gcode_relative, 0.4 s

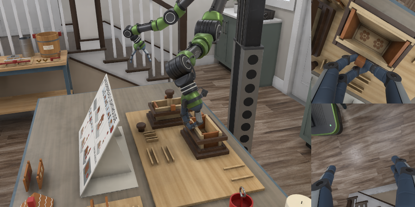R 568 -400 -16, 0 0 -100, 100 0 0, 126, tips 0 -75 146, 12 74 147, -12 74 147. L 341 826 111, -1 -14 -99, -59 80 -11, 0, tips 0 8 141, 12 -20 148, -12 6 140. Base. Camera 480 1823 699, -1 -90 -44, -100 2 -4

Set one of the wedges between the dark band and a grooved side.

T2 G91 G1 X0.8 Y1.4 Z7.7
T2 M100 (thumb) 0.0 19.2 11.4
T2 M100 (index) 0.0 -27.5 13.1
T2 M100 (middle) 0.0 -6.6 3.3
